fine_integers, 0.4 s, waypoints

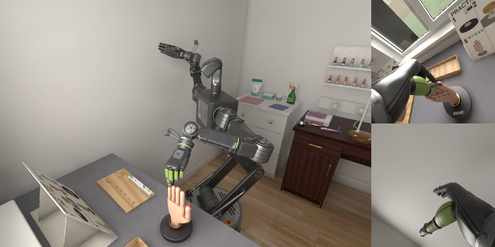R 273 -279 673, 88 39 27, 37 -92 14, 96, tips 15 -12 123, 21 106 124, 4 106 125, -13 107 122, -28 104 102. L 410 517 230, 13 15 -98, -66 -72 -20, 0, tips 14 -43 124, 16 -56 126, 7 -45 63, -10 -43 56, -22 -42 50. Base. Camera 535 1161 789, -24 -87 -42, -96 27 1
27335,-27854,67283,-17083,-4903,-23182,9600,1495,-1204,12306,2111,10565,12424,395,10633,12532,-1254,10669,12162,-2815,10436,10223,40996,51747,22960,-27516,10645,-931,0,1409,-4283,12443,1599,-5552,12617,664,-4533,6255,-1035,-4297,5555,-2205,-4188,5045,0,0,0

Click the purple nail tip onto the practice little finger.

27341,-27827,67222,-17160,-4751,-23168,9600,1492,-1200,12307,2112,10562,12425,393,10631,12533,-1256,10666,12164,-2815,10434,10224,40996,51747,23760,-27564,10600,-1108,0,1584,-5325,12025,1802,-4435,12210,661,-4452,6292,-1070,-4244,5607,-2132,-4091,5107,-23,-29,0
